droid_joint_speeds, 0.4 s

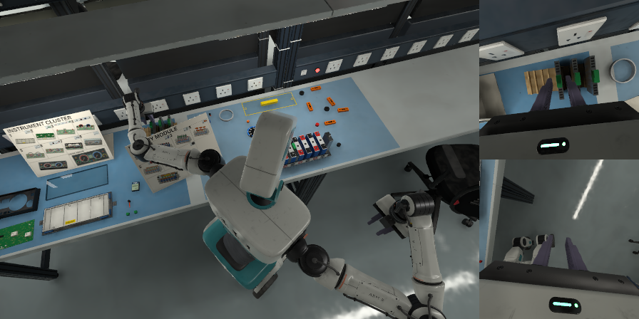R joints 101 74 -68 121 -70 115 66, 331 -337 1063, 1 0 -100, -25 -97 0, 33. L joints 104 124 -97 59 83 -75 -6, 50 846 867, 14 22 -97, 85 -53 0, 34. Torso joints 335. Base. Camera -169 -176 2004, 32 37 -87, 72 -69 -3

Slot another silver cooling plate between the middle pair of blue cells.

[0.00, 0.00, 0.00, 0.00, 0.00, 0.00, 0.00, 0.74, 0.10, 0.00, -0.18, -0.04, 0.01, 0.12, -0.02, 0.73, 0.000, 0.000, 0.000, 0.000]
